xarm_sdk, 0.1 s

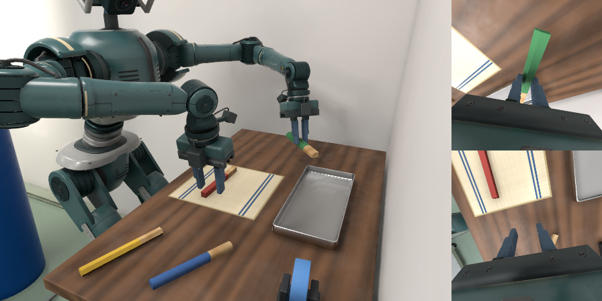R 445 -188 103, 1 19 -98, 100 -2 0, 40. L 548 209 89, 19 -21 -96, 75 66 1, 19. Base. Camera 757 -745 460, -41 82 -39, 90 44 0
right.set_servo_cartesian([445.1, -187.8, 103.1, 179.7, -11.1, 88.9])
right.set_gripper_position(307)
left.set_servo_cartesian([548.0, 208.9, 88.9, 179.6, 16.4, 130.9])
left.set_gripper_position(144)
base.move(0.0, 0.0, 0.0)

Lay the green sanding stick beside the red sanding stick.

right.set_servo_cartesian([466.4, -241.3, 115.9, 179.7, -13.7, 89.4])
left.set_servo_cartesian([514.0, 157.1, 87.9, 179.8, 15.9, 120.9])
left.set_gripper_position(0)
base.move(-0.1, 0.1, 0.0)
